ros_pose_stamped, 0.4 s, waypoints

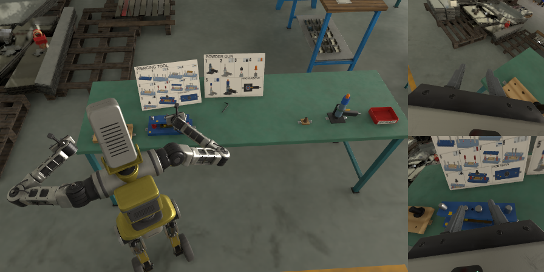R 450 -375 171, 84 -14 -53, -16 -99 0, 54. L 483 278 246, 79 32 -53, 38 -92 0, 48. Base. Camera -721 5 1518, 55 -28 -79, -46 -89 -1
right_pose: {position: {x: 0.4501, y: -0.3751, z: 0.1708}, orientation: {x: 0.873, y: -0.068, z: 0.482, w: 0.040}}
right_gripper: {position: 0.0539}
left_pose: {position: {x: 0.4833, y: 0.2779, z: 0.2464}, orientation: {x: -0.857, y: -0.171, z: -0.477, w: 0.094}}
left_gripper: {position: 0.0478}
base: {forward: 0.0000, left: 0.0000, turn_left: 0.000}

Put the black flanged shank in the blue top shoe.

right_pose: {position: {x: 0.4496, y: -0.3757, z: 0.1750}, orientation: {x: 0.873, y: -0.068, z: 0.482, w: 0.040}}
base: {forward: 0.0001, left: -0.0001, turn_left: 0.000}
